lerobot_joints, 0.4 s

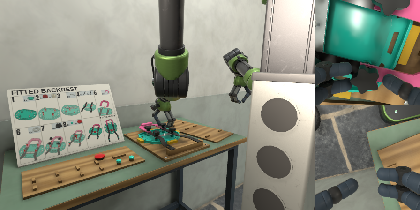R joints 29 -15 128 -37 -95 -120, 307 -426 167, 0 0 -100, 15 99 0, 23, tips 0 -20 129, 12 20 131, -12 20 131. L joints -41 16 74 -33 -65 -123, 514 -82 46, 0 0 -100, 99 14 0, 38, tips 0 28 129, 12 -28 130, -12 -27 130. Torso joints 741. Base. Camera -286 511 355, 81 -56 -19, -57 -82 0
{"right_j1.pos": 29.5, "right_j2.pos": -14.8, "right_j3.pos": 128.1, "right_j4.pos": -37.2, "right_j5.pos": -95.0, "right_j6.pos": -120.4, "right_grip.pos": 19, "right_thumb_x.pos": 0.0, "right_thumb_y.pos": -20.4, "right_thumb_z.pos": 129.1, "right_index_x.pos": 11.5, "right_index_y.pos": 20.1, "right_index_z.pos": 130.9, "right_middle_x.pos": -11.5, "right_middle_y.pos": 20.1, "right_middle_z.pos": 130.8, "left_j1.pos": -40.8, "left_j2.pos": 15.5, "left_j3.pos": 73.9, "left_j4.pos": -32.6, "left_j5.pos": -64.6, "left_j6.pos": -123.2, "left_grip.pos": 30, "left_thumb_x.pos": 0.0, "left_thumb_y.pos": 27.7, "left_thumb_z.pos": 128.9, "left_index_x.pos": 11.5, "left_index_y.pos": -27.5, "left_index_z.pos": 130.2, "left_middle_x.pos": -11.5, "left_middle_y.pos": -26.5, "left_middle_z.pos": 130.2, "t1.pos": 740.6, "forward.pos": 0.0, "left.pos": 0.0, "turn_left.pos": 0.0}

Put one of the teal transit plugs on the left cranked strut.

{"right_j1.pos": 29.5, "right_j2.pos": -14.8, "right_j3.pos": 128.1, "right_j4.pos": -37.2, "right_j5.pos": -95.0, "right_j6.pos": -120.4, "right_grip.pos": 18, "right_thumb_x.pos": 0.0, "right_thumb_y.pos": -20.3, "right_thumb_z.pos": 129.0, "right_index_x.pos": 11.5, "right_index_y.pos": 19.4, "right_index_z.pos": 130.9, "right_middle_x.pos": -11.5, "right_middle_y.pos": 19.4, "right_middle_z.pos": 130.8, "left_j1.pos": -40.6, "left_j2.pos": 12.9, "left_j3.pos": 82.9, "left_j4.pos": -33.0, "left_j5.pos": -72.5, "left_j6.pos": -122.7, "left_grip.pos": 21, "left_thumb_x.pos": 0.0, "left_thumb_y.pos": 22.4, "left_thumb_z.pos": 129.3, "left_index_x.pos": 11.5, "left_index_y.pos": -21.1, "left_index_z.pos": 130.3, "left_middle_x.pos": -11.5, "left_middle_y.pos": -20.3, "left_middle_z.pos": 130.8, "t1.pos": 740.6, "forward.pos": 0.0, "left.pos": 0.1, "turn_left.pos": 0.0}
